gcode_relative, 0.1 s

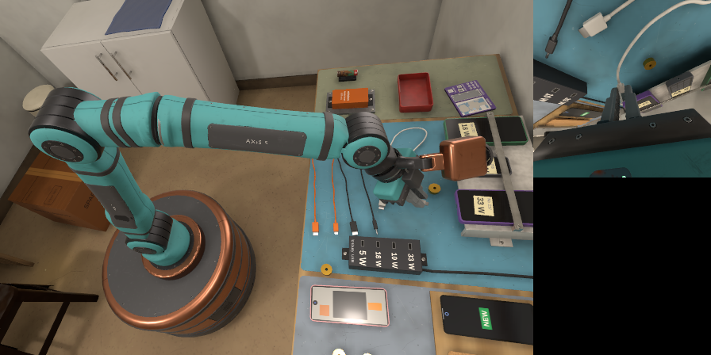R 893 -151 892, 51 -24 -82, 56 82 11, 11. Camera 690 -446 1568, -17 52 -84, 97 -7 -24

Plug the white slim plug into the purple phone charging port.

G91 G1 X7.4 Y-2.7 Z-1.3 A-2.4 B-1.9 C3.6 S0.0
